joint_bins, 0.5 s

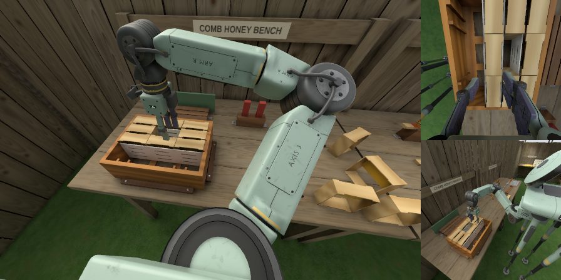R joints 34 113 -67 117 -59 98 0, 547 197 189, 1 1 -100, 100 -1 1, 49. Torso joints 612. Base. Head 8 49. Camera 233 11 519, 65 9 -75, 14 -99 0

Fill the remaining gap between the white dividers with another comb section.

202 109 160 163 138 144 100 126 129 128 128 128 128 128
